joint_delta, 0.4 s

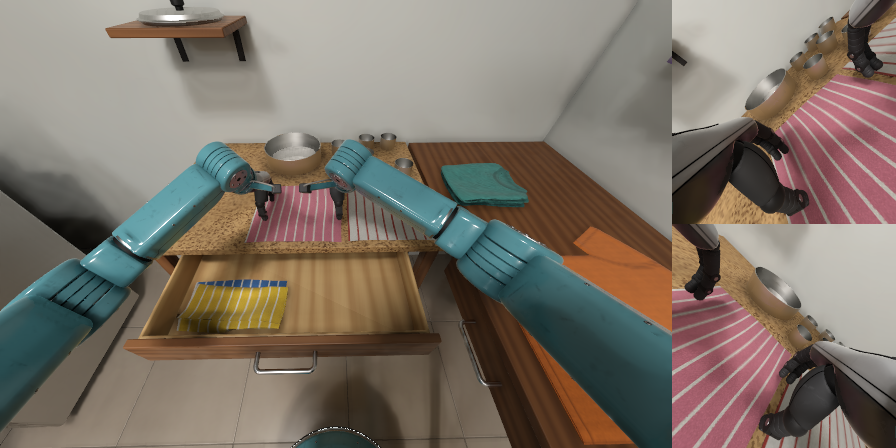R joints 77 4 -63 67 26 -78 53, 665 -7 823, 1 0 -100, 100 2 1, 58, tips 15 10 124, 21 83 125, 5 83 125. L joints 66 27 -47 86 30 -79 40, 662 186 824, 1 0 -100, -100 -2 -1, 57, tips 15 -11 124, 21 -83 125, 4 -83 125. Torso joints 203. Base. Head 0 47. Camera 194 0 1255, 68 0 -73, 0 -100 0

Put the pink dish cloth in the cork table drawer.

R524441480358509581483501t500500500i500499500m500500500 L509486500415504561462501t500500500i500500500m500500500 B500500500 E500501
